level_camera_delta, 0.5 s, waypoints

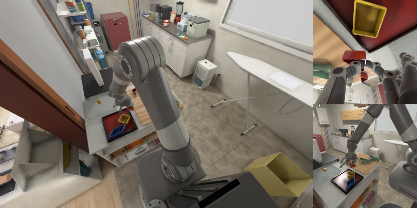R -242 709 549, -5 93 36, -99 -10 13, 0, tips 0 -10 175, 30 103 172, 0 9 177, -30 103 172. Base. Camera 814, 0 78 62, 100 0 0

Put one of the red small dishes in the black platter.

R465510478501514500500t500524487i500494503m500463477r500491504 B500500500
